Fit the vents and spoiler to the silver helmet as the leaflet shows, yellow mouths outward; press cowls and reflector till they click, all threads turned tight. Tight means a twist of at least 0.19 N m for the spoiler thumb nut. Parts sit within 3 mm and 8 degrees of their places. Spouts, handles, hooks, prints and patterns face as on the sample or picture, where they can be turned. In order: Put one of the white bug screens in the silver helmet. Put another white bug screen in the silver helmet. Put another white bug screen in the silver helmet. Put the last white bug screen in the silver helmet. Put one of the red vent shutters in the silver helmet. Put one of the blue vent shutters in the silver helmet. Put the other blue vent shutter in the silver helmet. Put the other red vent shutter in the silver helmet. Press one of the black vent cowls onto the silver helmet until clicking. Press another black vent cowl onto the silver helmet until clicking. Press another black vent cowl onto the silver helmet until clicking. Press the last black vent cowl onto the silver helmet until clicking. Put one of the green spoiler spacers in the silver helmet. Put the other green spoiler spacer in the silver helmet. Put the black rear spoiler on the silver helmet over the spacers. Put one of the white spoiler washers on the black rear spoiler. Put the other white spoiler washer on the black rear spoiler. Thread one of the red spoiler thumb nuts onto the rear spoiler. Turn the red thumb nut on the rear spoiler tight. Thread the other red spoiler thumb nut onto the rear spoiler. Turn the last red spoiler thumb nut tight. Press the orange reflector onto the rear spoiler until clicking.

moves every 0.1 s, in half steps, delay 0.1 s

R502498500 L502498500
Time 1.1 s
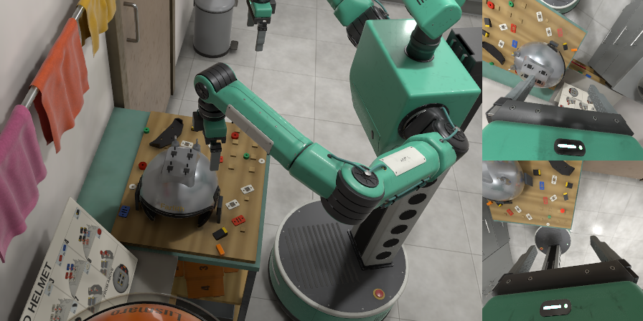C548 R529721567499600500481500598110e556681655 L502734463500600500520500402110e573691404

B501504497
B505513489
B510525477
B516538466
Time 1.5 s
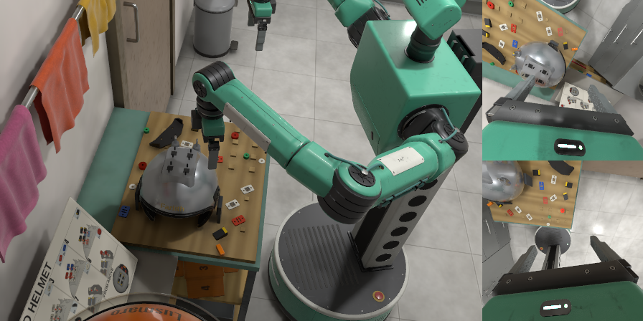C548 R530721567499600500484500599110e559681653 L499733464500600499517499401110e568691402

B520548457
R502498492 B524555451
B525558448
B526559446
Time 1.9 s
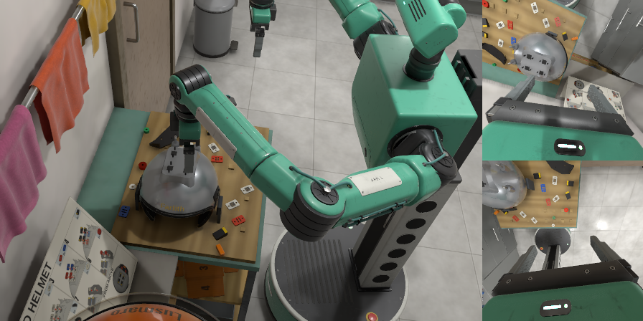C548 R529721558499600500497499600110e570680641 L485734460500600500504500400110e546691391

B525556448
B522551453
B518544460
B513533470
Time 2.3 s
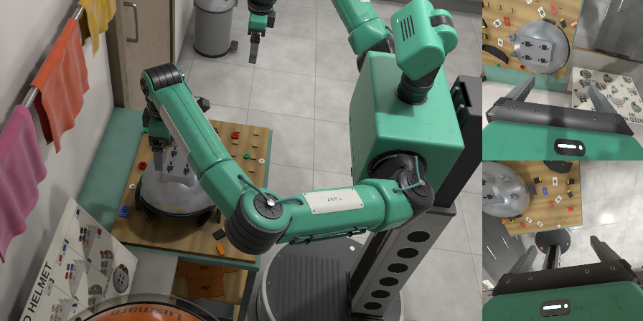C548 R528721551500600501511499599110e581681628 L471734461500600500490500401110e521691384

B509521481
hold
hold
hold
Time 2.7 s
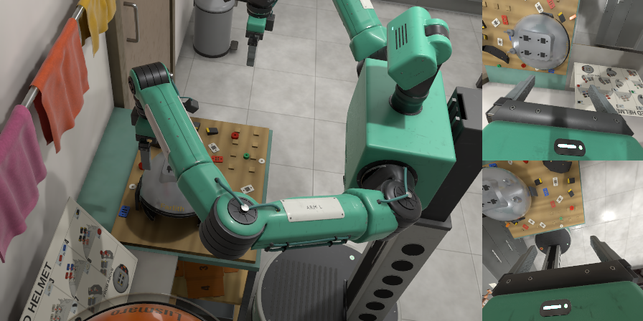C548 R528721550499600501514499599110e583681624 L468734461500600500486500401110e515691383

L504498500
hold
hold
hold
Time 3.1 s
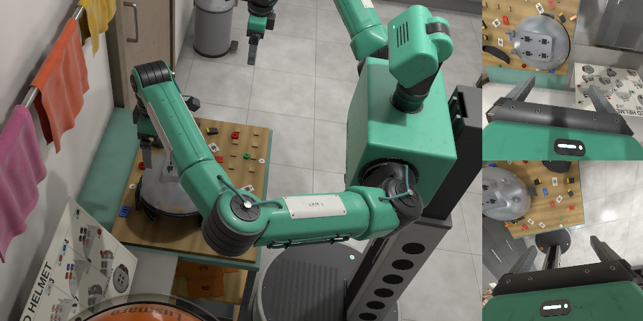C548 R528721550499600500514500599110e583681624 L468734461500600500486500401110e516691383

hold
hold
R502500500
R502504498
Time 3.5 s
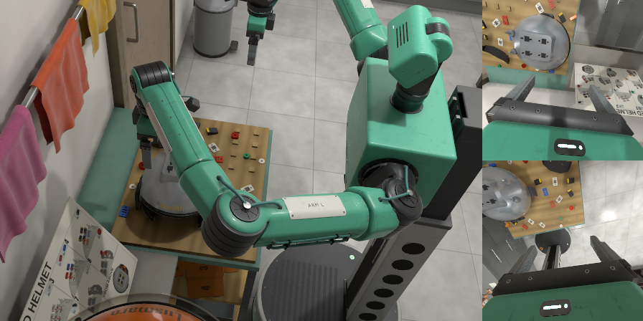C548 R528721550499600500514500599110e583681624 L468734462500600500486500401110e515691382

R502510498e496512498 Le498508506
R502514498e496520498 L502498498e500512508
R502520500e496524498 Le500516508
R502524500e496526498 L502494500e500516510
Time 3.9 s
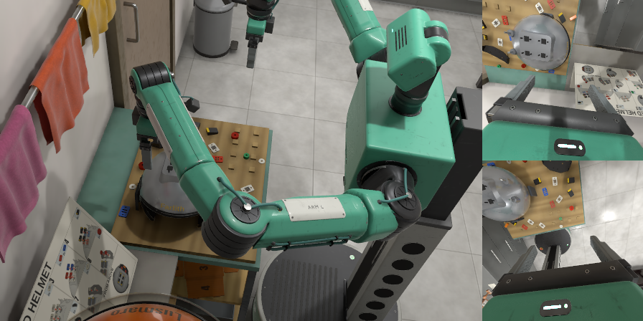C548 R528724550499600500515500599110e583684624 L468734461500600500486500401110e516693383

R504530498e496532498 Le500520510
R504532498e496536498 Le502522512
R502536498e496540498 Le502524512
R502538500e496542498 Le502524514
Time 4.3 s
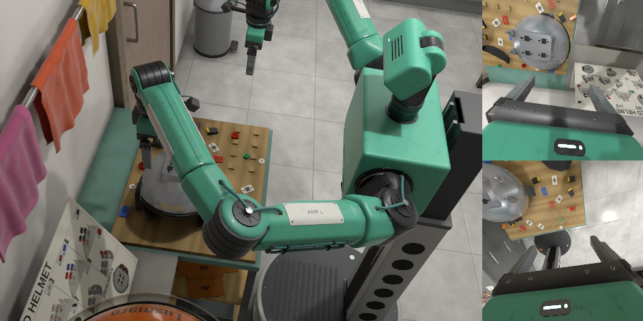C548 R528732550499600501515500599110e583691624 L468734462500600500486500401110e516697384

R502542500e496544498 Le502524514
R502542498e496544498 Le502526514
R502544498e496546498 Le502528514
R502542498e496546498 Le503526516
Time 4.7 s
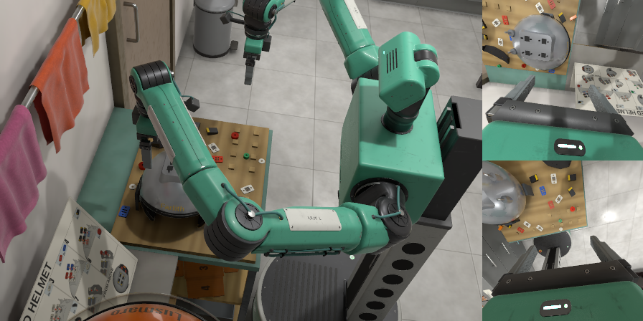C548 R528741550499600500514500599110e583701624 L468734461500600500486500401110e517702386

R502540500e496544498 Le503526516
R502540498e496544498 Le503526516
R502540498e498542498 Le503526516
R502536498e498538498 L502500498e503524516
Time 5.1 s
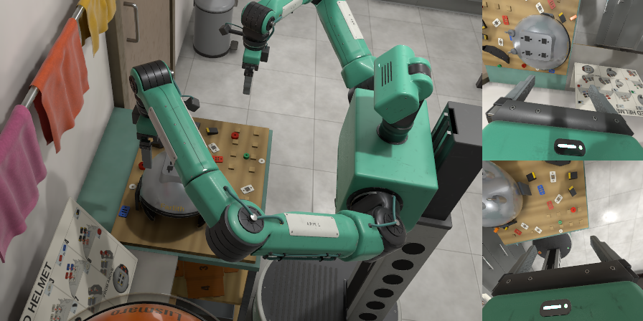C548 R528750550499600500515500599110e583710624 L468734461500600500487500401110e519707389

R502530500e498534500 Le502520514
R504526500e496530500 Le500518514
R504524498e496526500 Le500516512
R502520498e496522498 Le500514510
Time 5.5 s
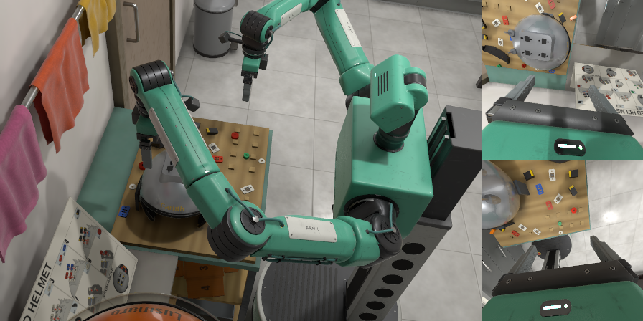C548 R528756550499600500515500599110e583716624 L468734462500600500486500401110e519711391

R502514498e496516498 L502500498
R502506498
hold
hold
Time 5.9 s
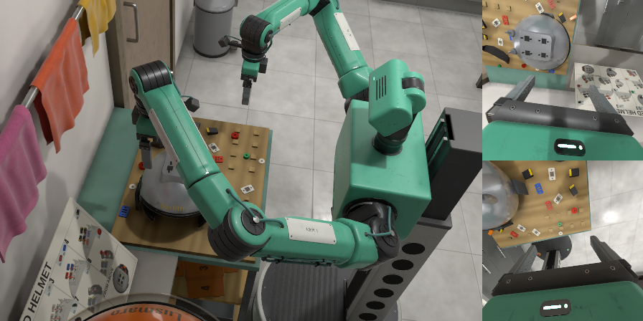C548 R528758550499600500514500599110e583718624 L468734462500600500487500401110e519712392

hold
R488508500500500500460 L510500494500496500500
R470520503500500500460 L520500487500492500500e511490484
R448544504500502500460 L531498477500486500500e525478469
R434564504500504500464 L543498469500480500500e535472459
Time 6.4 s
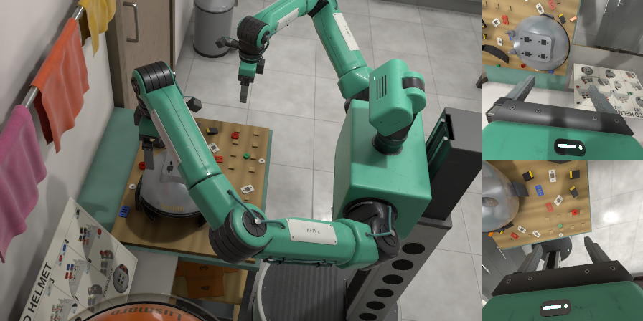C548 R524761551500600500514500599065e579720623 L470734460500600500490500400110e522710388

R428578504500506500500 L557498460500474500500e542472447
R428586506500506500500 L569498454500468500500e542480439
R430588506500506502500 L574498450500466500500e540492433
R430590506500506502500 L574500450500464500500e540500435
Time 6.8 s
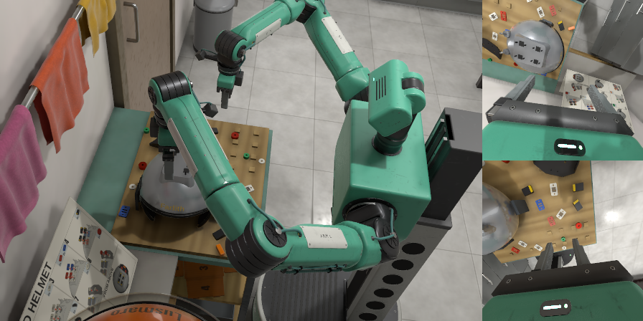C548 R509778552501600500519500598040e570726621 L482734452499600499511500401110e531705375

R430590506500506502500 L572498450500464498500e540502439
R432592504500506500500 L570498452500466498500e540502445
R434592506 L565498456500470498500e538502449
R440590506500504502500 L559498462500474500500
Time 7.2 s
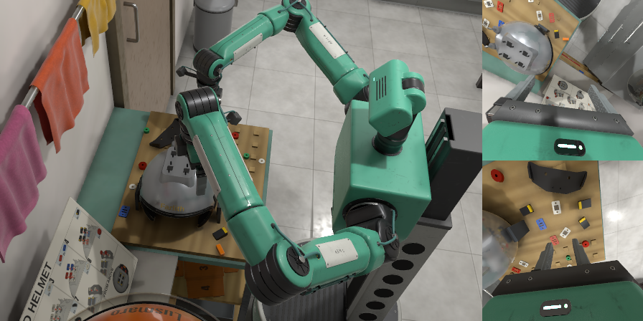C548 R494797553501600500523500597040e560734616 L497734442500600500535500406110e541705362

R448586506 L547498470500478500500
R456582503 L537498477500484500500
R468570501 L524498485500490498500
R480554503e479522485 L516498489500494498500
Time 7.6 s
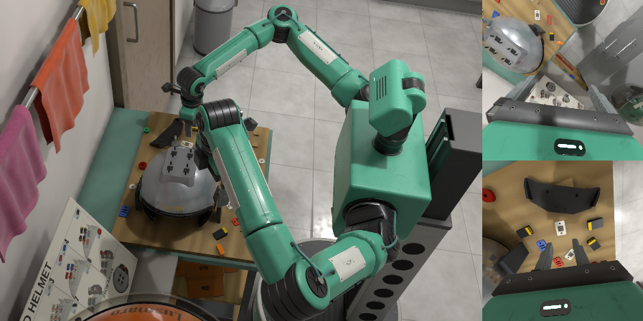C548 R483815554501600500524500597040e553742612 L506734436499600500548500412110e546706356

R492534502 L510498496
R498520500 L506498498500498500500
R502510500 L504498500
R500504500
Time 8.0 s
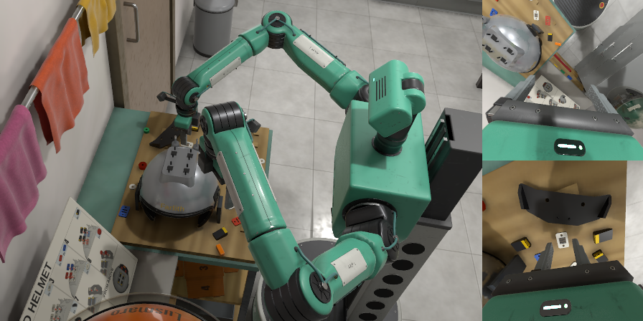C548 R481822554500600500524500597040e552744611 L507734435500600500550500414110e546707355

hold
hold
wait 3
R504496500 L504496500
hold
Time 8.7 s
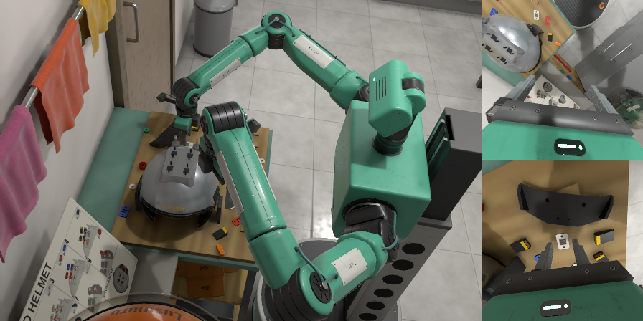C548 R481823554500600500524500597040e552744611 L507734435500600500550500414110e546707355

hold
L504498500
hold
R502500500
R506508500
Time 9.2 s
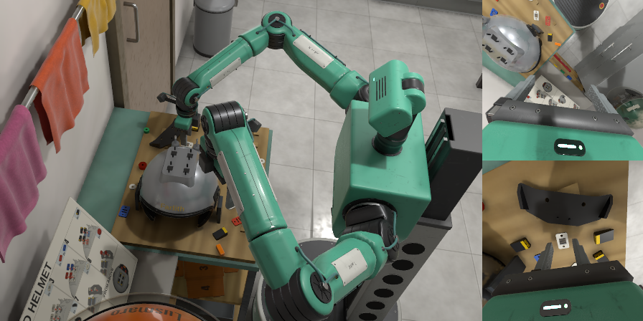C548 R481823554500600500524500597040e552744611 L507734435500600500550500414110e546707355

R508518500
R506524500
R504524500500502500500
R502516500
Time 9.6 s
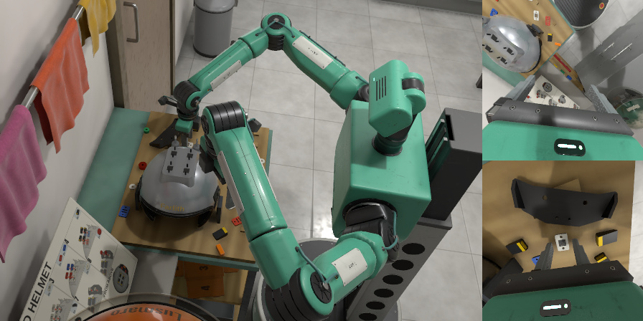C548 R482827554500600500524500597040e551746611 L507734435500600500550500414110e546707355

R502506500
R502500500
R502500500500500500490
hold
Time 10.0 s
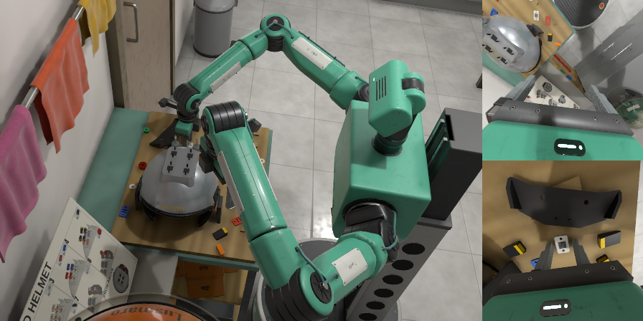C548 R482828554500600500525500597033e551747611 L507734435500600500550500414110e546707355

hold
hold
R502498500500500500493
hold
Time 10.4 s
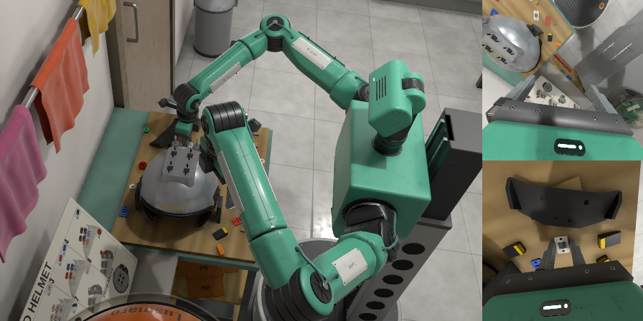C548 R482828554500600500525500597025e551747611 L507734435500600500550500414110e546707355

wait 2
R502486500
R502470498500502502500
R502446490500514502500
R499426480500528500500
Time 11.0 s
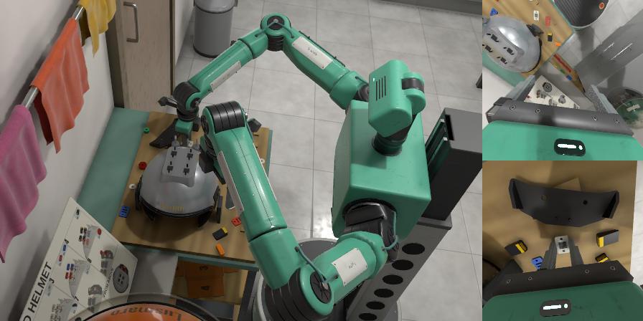C548 R482825554500600500526500597025e552744611 L507734435500600500550500414110e546707355

R497412462500540498500e487452474
R496408448502546498500e481448465
R496404440502548500500e479452461
R496406438500548500500e481452459
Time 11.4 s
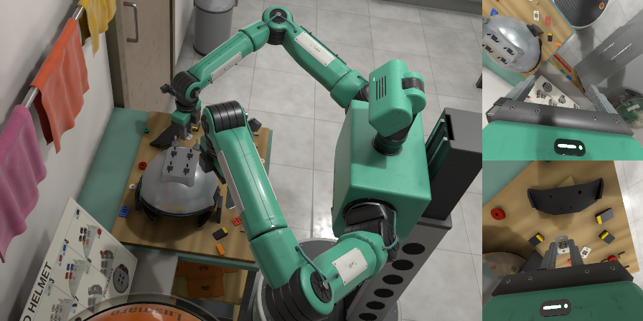C548 R481807545500600500553500585025e549734606 L507734435500600500550500414110e546706355

R494404438500550500500
R494406440500550500500
R494404440500550500500
R496406438500548500500
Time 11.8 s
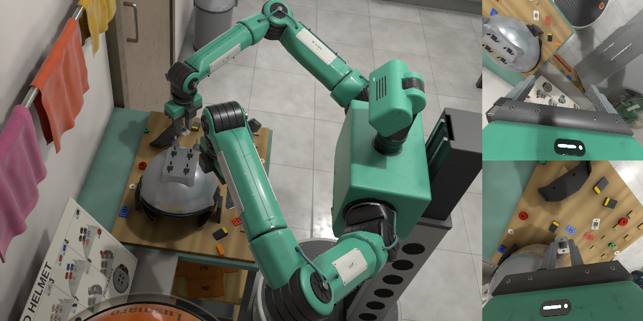C548 R480787532500600500580500560025e546723596 L507734435500600500550500414110e546706355

R494410434500548500500e486448438
R494416430500548500500
R493426422500550500500
R493438416500548500500
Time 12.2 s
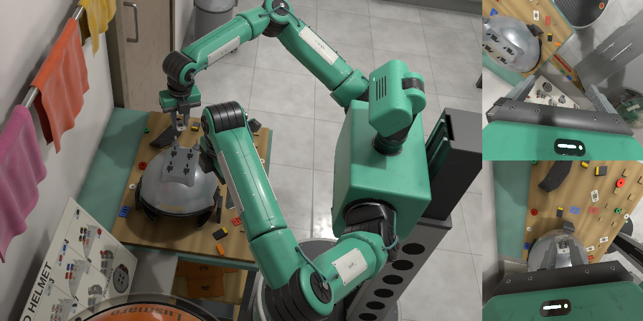C548 R478769518500600500596500529025e543713583 L507734435500600500550500414110e546706355

R491454414500544500500
R493470416500540500500
R496492428500532500500e484488432
R496506444500522502500
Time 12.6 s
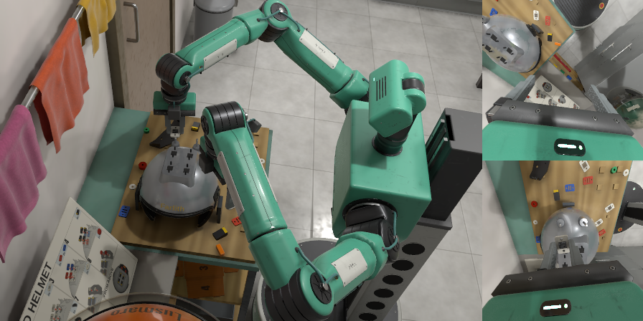C548 R477761500501600500600499498025e540708567 L507734435500600500550500414110e546706355

R499514466500512502500
R501518482
R502518494
R502512500
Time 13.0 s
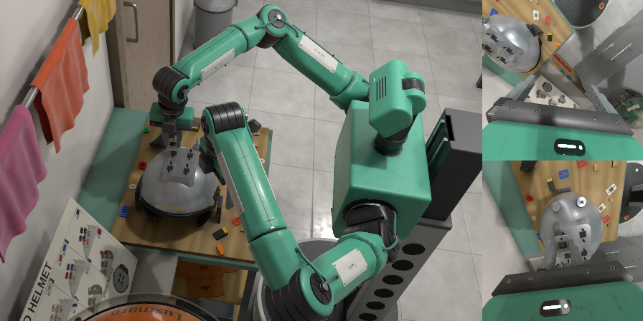C548 R476764493500600500600500490025e538709563 L507734435500600500550500414110e546706355

R502506502
R502502502
hold
hold
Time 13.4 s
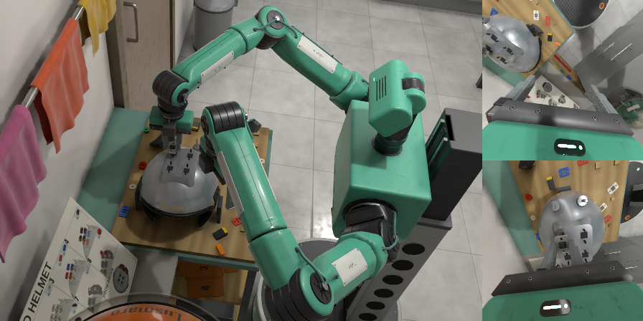C548 R476765492500600500600500490025e538709563 L507734435500600500550500414110e546706355

hold
hold
R502498504
hold
R504500504
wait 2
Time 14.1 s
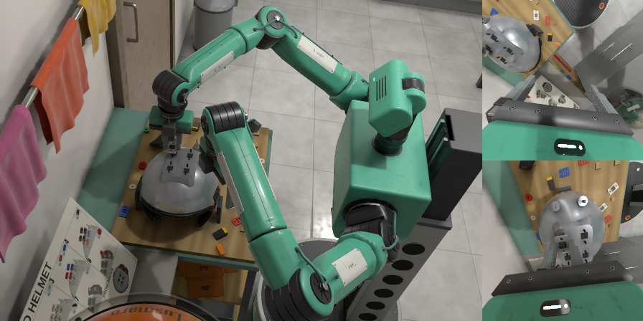C548 R476766493500600500600500490025e538709563 L507734435500600500550500414110e546706355

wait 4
R504498502500502500500
R506502502
R506506504
R508508504
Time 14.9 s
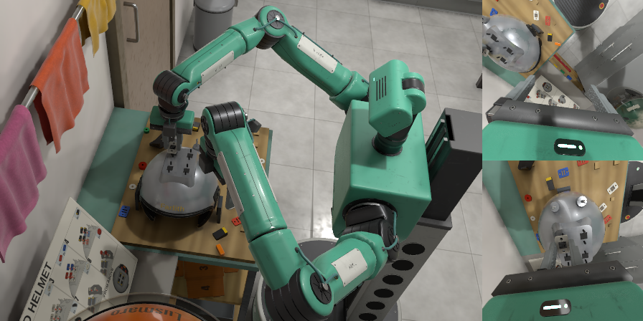C548 R476766493500600500599500489025e538709564 L507734435500600500550500414110e546706355

R506506502
R504506502
R504506502
R504506502
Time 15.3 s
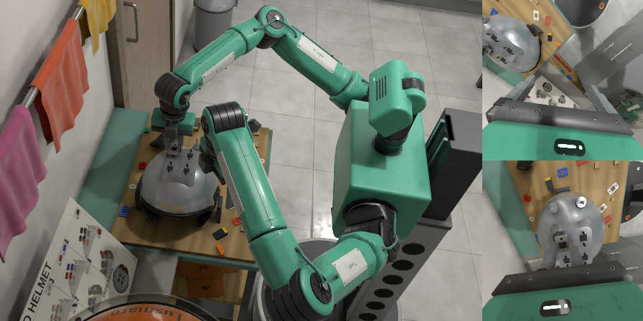C548 R477768493500600500599500490025e538710564 L507734435500600500550500414110e546706355

R502506502
R502508502
R504508502
R504508502
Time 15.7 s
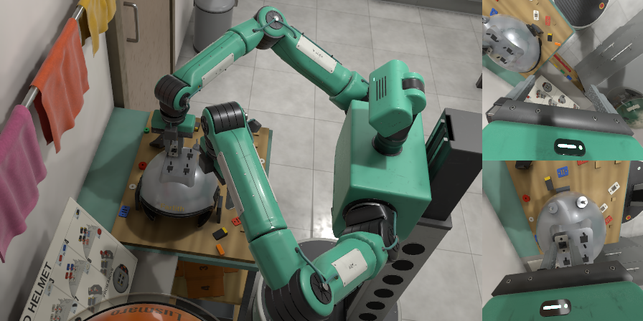C548 R477770493500600500599500490025e537711565 L507734435500600500550500414110e546706355

R502508502
R502508502
hold
R504504502
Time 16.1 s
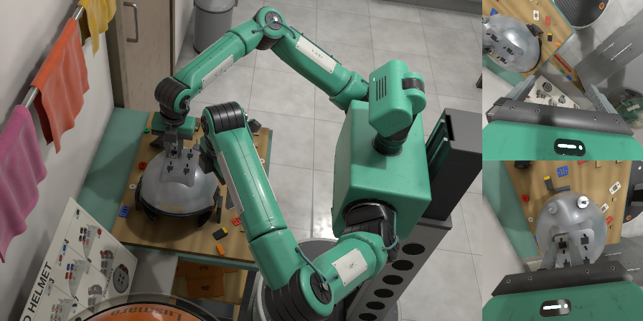C548 R477771493500600500599500489025e537711565 L507734435500600500550500414110e546706355

hold
R502498502500500500500
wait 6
R504500502
R504502502
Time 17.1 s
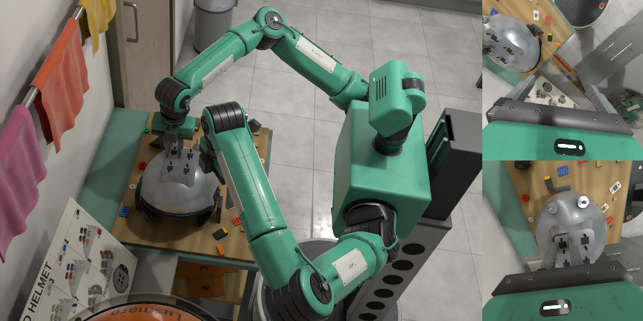C548 R477771493500600500599500489025e537711565 L507734435500600500550500414110e546706355

hold
hold
R502498502
hold
hold
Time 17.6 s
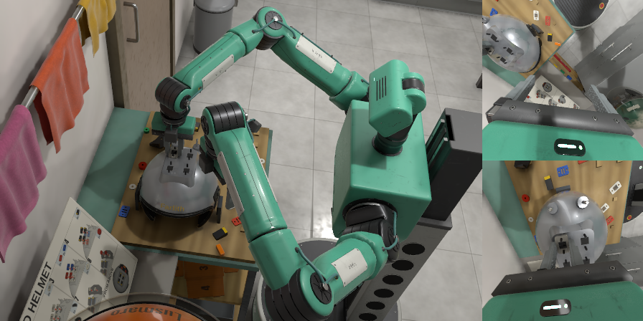C548 R477771493500600500599500489025e537711565 L507734435500600500550500414110e546706355

hold
R504498502500500500508
hold
R502498502
hold
